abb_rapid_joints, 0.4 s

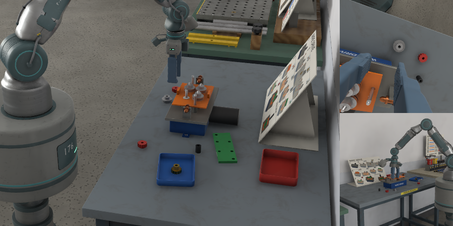R joints -43 31 106 5 40 36, 422 380 120, 0 8 -100, -5 100 8, 49. Torso joints 208. Base. Camera 867 -1450 941, -22 86 -46, 97 25 2
MoveAbsJ [-42.7,30.7,105.6,4.9,40.4,36.4], vmax, fine, tool0;
g_MoveTo 48.5;
Set_torso [208.5];
Set_base [0.0,0.0,0.0];

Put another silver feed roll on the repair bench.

MoveAbsJ [-35.0,29.3,100.8,4.6,47.3,29.3], vmax, fine, tool0;
g_MoveTo 45.5;
Set_base [0.0,-0.2,0.0];
